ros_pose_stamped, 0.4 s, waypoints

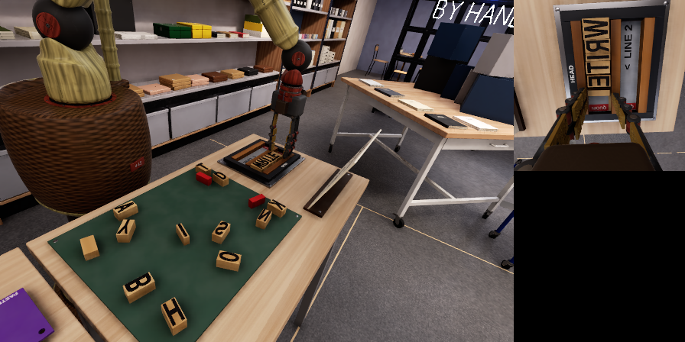R 620 183 38, 0 0 -100, -96 28 0, 47. Base. Camera 745 -567 411, -21 82 -53, 94 32 12
pose: {position: {x: 0.6198, y: 0.1827, z: 0.0384}, orientation: {x: 0.599, y: -0.800, z: 0.002, w: 0.000}}
gripper: {position: 0.0474}
base: {forward: 0.0000, left: 0.0000, turn_left: 0.000}

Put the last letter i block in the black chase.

pose: {position: {x: 0.6154, y: 0.1610, z: 0.0617}, orientation: {x: 0.592, y: -0.806, z: 0.002, w: 0.002}}
gripper: {position: 0.0514}
